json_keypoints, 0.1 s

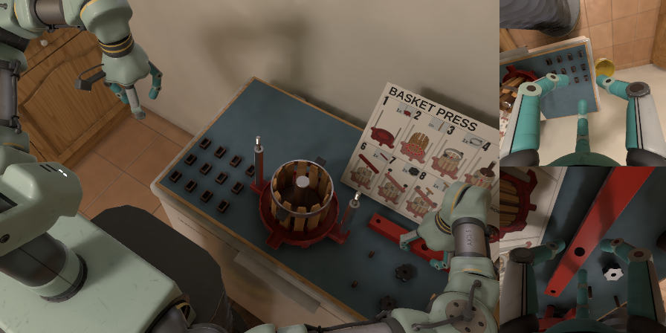R 552 -454 47, -1 0 -100, -100 2 1, 61, tips 0 -39 147, 33 19 147, -34 19 146. L 376 216 342, 0 0 -100, -28 96 0, 47, tips 0 32 146, 28 -16 147, -28 -16 147. Base. Camera 46 -311 990, 42 31 -85, 56 -83 -3
{"right": {"points": [553.1, -453.5, 167.1, 593.1, -454.3, 46.8, 511.7, -452.9, 47.3], "thumb": [0.0, -39.1, 146.6], "index": [33.2, 19.0, 146.8], "middle": [-33.6, 19.3, 146.3]}, "left": {"points": [376.1, 215.6, 461.8, 366.1, 248.2, 341.9, 385.0, 183.4, 341.7], "thumb": [0.0, 31.7, 146.5], "index": [27.6, -15.9, 146.5], "middle": [-27.5, -15.7, 146.7]}, "base": [0.0, 0.0, 0.000]}

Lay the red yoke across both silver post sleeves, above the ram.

{"right": {"points": [552.9, -454.0, 151.3, 593.2, -454.6, 31.2, 511.6, -453.2, 31.5], "thumb": [0.0, -38.5, 146.6], "index": [34.1, 19.5, 146.8], "middle": [-34.1, 19.5, 146.9]}, "left": {"points": [376.2, 215.7, 461.8, 366.1, 248.3, 341.8, 385.1, 183.1, 341.8], "thumb": [0.0, 32.2, 147.1], "index": [27.5, -16.5, 146.7], "middle": [-27.9, -15.8, 146.8]}}
